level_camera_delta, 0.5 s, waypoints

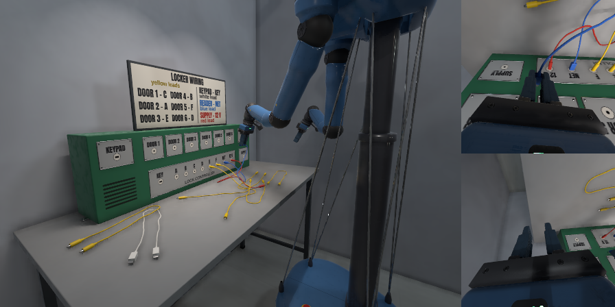R 460 168 1484, -42 88 21, -45 0 -89, 28. L 74 163 1330, -24 95 19, -69 -3 -72, 15. Base. Camera 1157, 0 17 99, 100 2 0

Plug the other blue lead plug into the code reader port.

R500500500500500500500 L550459590509483506486 B500500500
